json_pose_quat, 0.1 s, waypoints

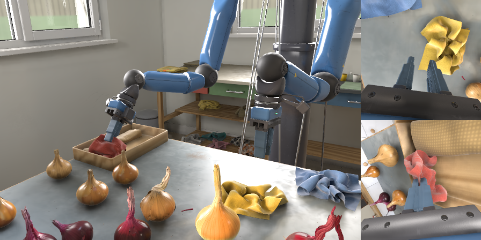R 632 -349 77, 64 4 -77, -77 -4 -64, 2. L 518 135 103, 14 0 -99, 99 0 14, 28. Base. Camera 1262 435 452, -75 -58 -31, -60 80 -3
{"right": {"position": [0.632, -0.349, 0.077], "rotation": [0.249, -0.683, 0.646, -0.231], "gripper": 0.002}, "left": {"position": [0.518, 0.135, 0.103], "rotation": [0.050, 0.704, 0.706, 0.050], "gripper": 0.028}, "base": [0.000, 0.000, 0.000]}

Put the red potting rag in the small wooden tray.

{"right": {"position": [0.623, -0.348, 0.067], "rotation": [0.251, -0.682, 0.646, -0.234], "gripper": 0.004}}
